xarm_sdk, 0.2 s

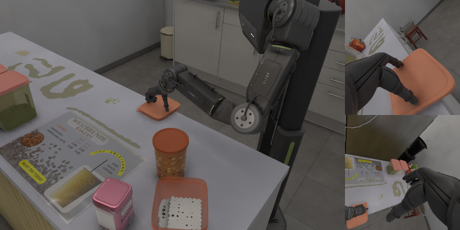R 473 29 1521, 0 0 -100, 100 0 0, 81, tips 13 -10 103, 18 89 104, 3 90 105, -11 90 102, -24 88 86. L 456 31 1004, 2 -2 -100, -71 71 -3, 81, tips 12 8 104, 19 -84 106, 6 -87 105, -8 -34 56, -18 -33 50. Camera 483 978 1652, -7 -80 -59, -100 9 0
right.set_servo_cartesian([473.2, 28.8, 1521.5, -179.9, 0.1, 90.0])
right.set_gripper_position(850)
right.move_thumb(12.5, -10.3, 103.3)
right.move_index(17.8, 89.0, 104.3)
right.move_middle(3.3, 89.6, 105.3)
right.move_ring(-10.6, 89.9, 102.2)
right.move_little(-23.7, 87.8, 85.8)
left.set_servo_cartesian([456.1, 30.7, 1004.4, -178.5, 0.1, -135.0])
left.set_gripper_position(850)
left.move_thumb(12.3, 7.8, 104.1)
left.move_index(19.4, -83.8, 106.0)
left.move_middle(5.8, -87.4, 105.4)
left.move_ring(-8.4, -34.2, 55.8)
left.move_little(-18.3, -32.5, 49.9)

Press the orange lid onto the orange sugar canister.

right.set_servo_cartesian([473.9, 28.8, 1521.3, -179.8, 0.1, 90.0])
left.set_servo_cartesian([455.7, 30.6, 1000.6, -179.1, -0.1, -135.0])
left.move_thumb(13.3, 6.8, 104.8)
left.move_index(19.6, -87.5, 104.5)
left.move_middle(6.1, -88.0, 105.7)
left.move_ring(-8.6, -33.9, 56.0)
left.move_little(-18.1, -32.5, 49.8)
